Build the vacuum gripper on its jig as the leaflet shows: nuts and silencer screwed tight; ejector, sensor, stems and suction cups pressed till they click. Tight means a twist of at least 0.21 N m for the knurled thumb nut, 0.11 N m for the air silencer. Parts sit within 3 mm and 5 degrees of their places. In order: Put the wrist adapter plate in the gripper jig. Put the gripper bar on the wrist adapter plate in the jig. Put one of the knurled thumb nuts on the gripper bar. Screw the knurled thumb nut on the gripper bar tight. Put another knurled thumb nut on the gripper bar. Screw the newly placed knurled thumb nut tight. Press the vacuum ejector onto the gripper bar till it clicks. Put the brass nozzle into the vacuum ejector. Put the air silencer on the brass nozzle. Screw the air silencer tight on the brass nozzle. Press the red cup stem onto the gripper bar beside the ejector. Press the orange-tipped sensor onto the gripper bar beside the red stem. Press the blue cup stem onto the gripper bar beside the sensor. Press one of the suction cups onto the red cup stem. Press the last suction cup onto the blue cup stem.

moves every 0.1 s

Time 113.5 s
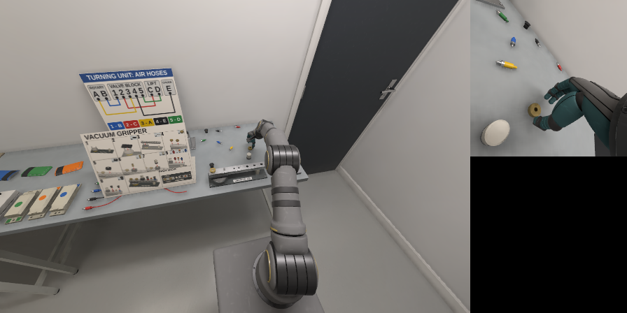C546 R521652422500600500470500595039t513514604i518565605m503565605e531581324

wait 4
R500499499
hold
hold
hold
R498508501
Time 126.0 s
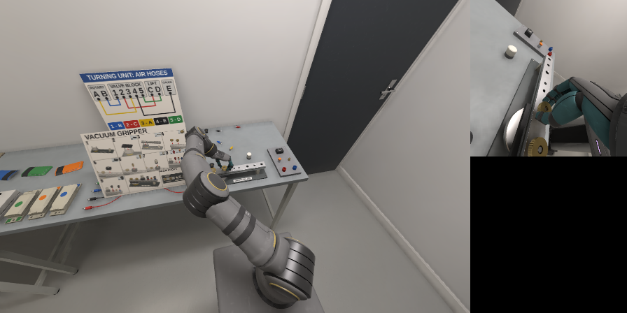C546 R485643370501600500599500485020t514523604i517555605m504556606e480581297

hold
R500499499500498501500t501508498i500494499m500497499
R500499498499496501500t500502500i500499500m500499500
R500499498499490501500t500499500i500501500m500501500
R500500498499482500500t500499500m500501500
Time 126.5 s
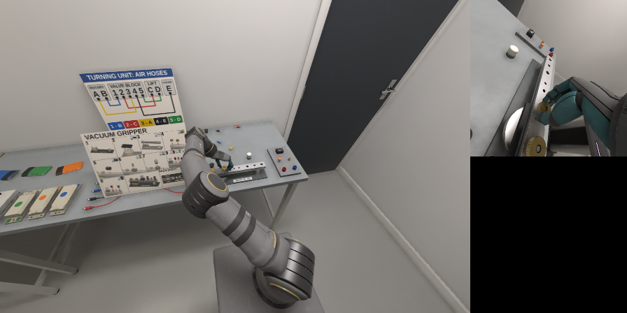C546 R484642369500600500599500489023t514521605i517557606m504557606e480580296

R500500499500465500500t500498500i500501500m500502500
R500499500500448500500t500498500i500502500m500503500
R500499500500435500500t499493500i500507500m500506500
R500499500500429500500t499495499i500506499
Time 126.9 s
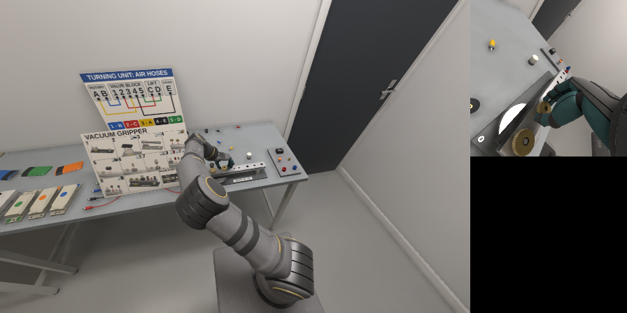C546 R484642369500600500593500536030t514518605i517560606m504561606e482570286

R500500499500427500500t499497500
R499501499500427500500i500501500
R499501498500429500500t499500500m500500499
R499502498500432501500
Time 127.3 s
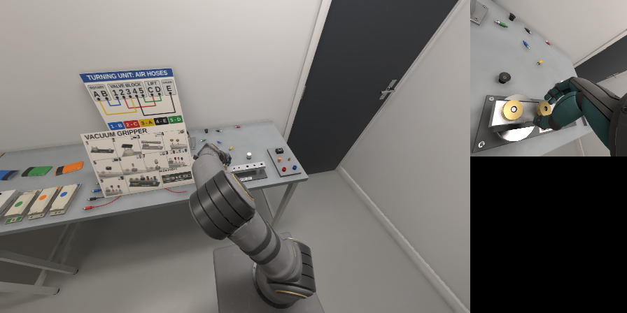C546 R484643369500600499539501592036t513515605i517564606m504564606e495556279

R499500499500441501500
R500498500501451501500
R500496501502460501500e547490517
R501496501501464501500e542495516
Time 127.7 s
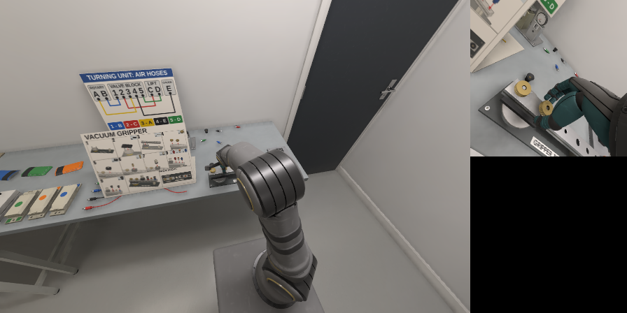C546 R484643368500600499480501598036t513515604i517564606m504564605e513550285

R501497501501464501500e539498517
R501498501500462500500
R500497501500460501500
R500497501500458501500
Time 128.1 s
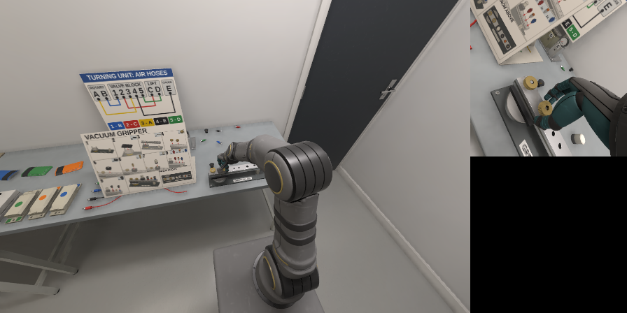C546 R484643368502600499442502582036t513515604i517564606m504564605e524550290

R500497501500449502500
R500498501500439502500
R500498501499432502500
R501499500499428502500
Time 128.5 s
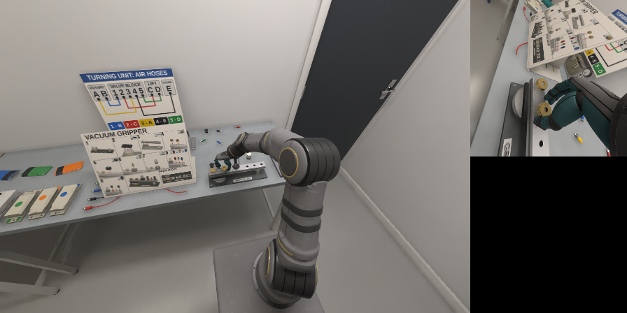C546 R483643368502600500406501533036t513515604i517564606m504564605e533555301

R502499500499427502500
R503500500499427501500
R503500501499428501500
R503500500499431500500t500503500i501496499m500498500
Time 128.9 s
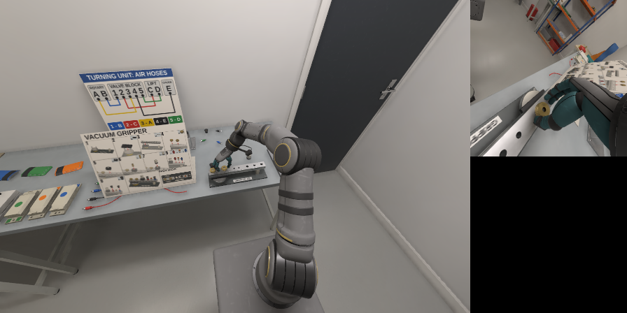C546 R483642368500600501411500454036t513515604i517564606m504564605e534568315

R503501500499449500500t500505500i501494499m500496500
R503501500499469499500i500495500m500496500
R502500500t500501500i500496500m500496500
Rt500498500i500496500m500496500
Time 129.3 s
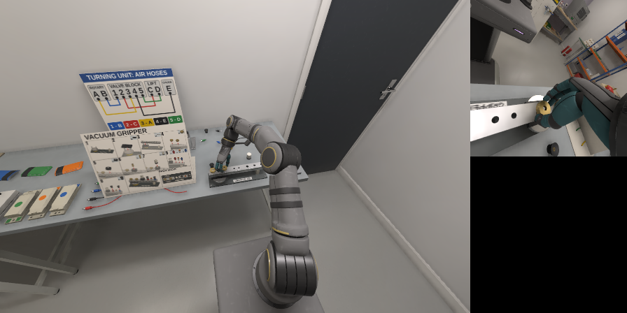C546 R484643368500600500441500419028t513518604i518558605m504559605e529577322

Ri500495500m500496500
Ri500496500m500496500
Ri500501500m500496500
Rm500496500
Rt500501500i500499500m499500500
Rt500505499i500496499m500499499
Rt500509499i500493499m500498499
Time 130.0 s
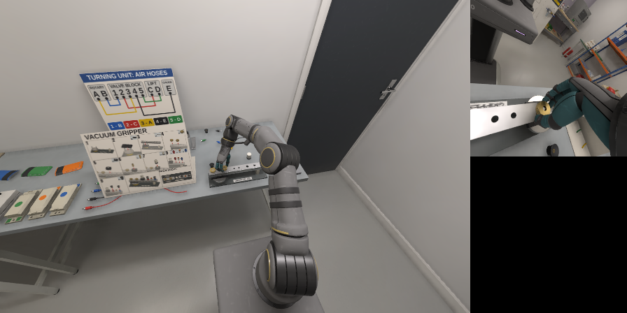C546 R484642368500600500442500419023t513519604i518555605m503554605e528578322

Rt500509498i499493498
R500500500500511500500m500497499
R500500500500531500500t501509498i499493498m500496499e512476485
R500499500500551500500i500493498
R500499500500563500500
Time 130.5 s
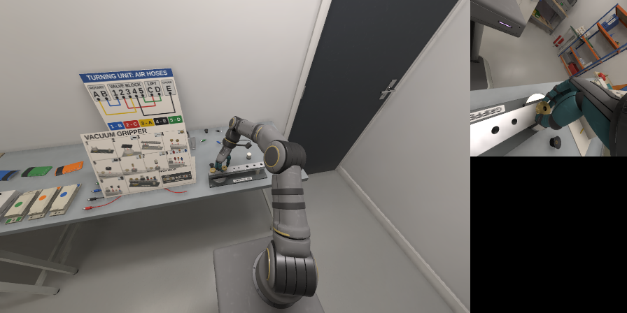C546 R484643368500600500423500436022t513519604i518554605m503553605e531572319

R500499500500568501500
R500499500500569500500t501511498
R500499500501569500500
R500500501501569500500t502511498
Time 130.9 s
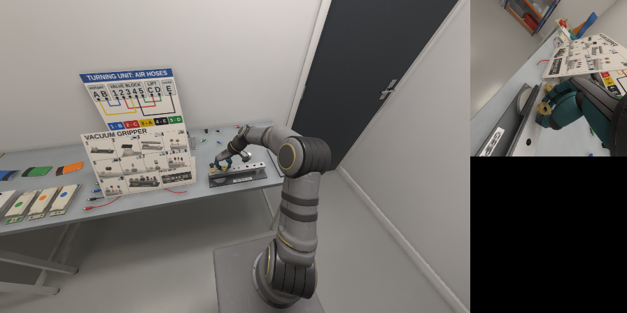C546 R483643368500600499400500508022t511519604i518553605m503553605e534558305

R501500501501567500500
R501500500500563500500
R501500500500558500500
R500500500501550500500
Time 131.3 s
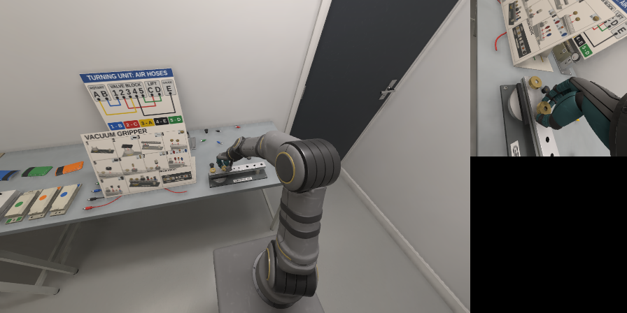C546 R484643369501600499431501572021t511520604i518554605m503554605e528551293

R500500500501542500500t504509498i499492498m501495498
R499500500501537500500e464498479
R499500499500535500500
R499500499500538500500e458505480
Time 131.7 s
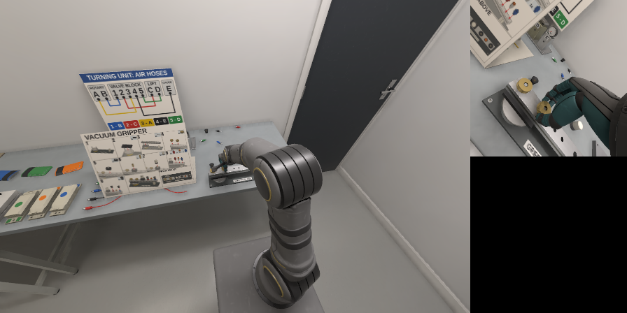C546 R484643369499600499470501595021t512521604i518554605m504555605e517549286

R499500500500542499500
R500499500501547498500e449515481
R500499501501555498500
R500498500501562498500
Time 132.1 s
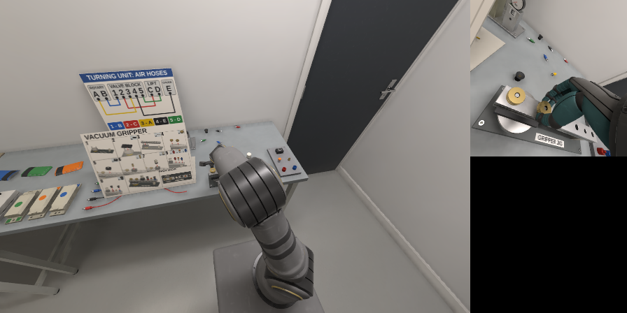C546 R484643369498600498520502598021t513521604i518555605m504555605e502553280

R500499500501567498500
R500499500501568497500
R500499499500568498500
R499499499500568498500
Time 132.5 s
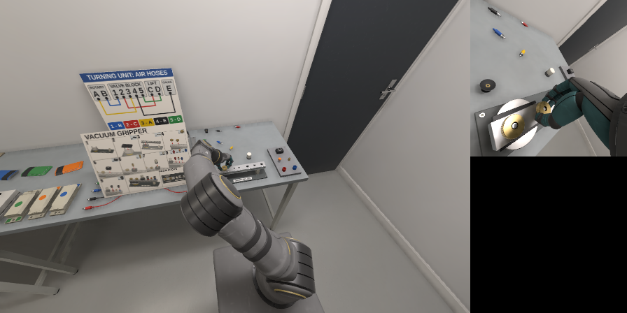C546 R485643369499600500581501558021t514520604i518554605m504554605e486564283

R499499499499569499500
R499500499499562499500
R499500499499543499500
hold
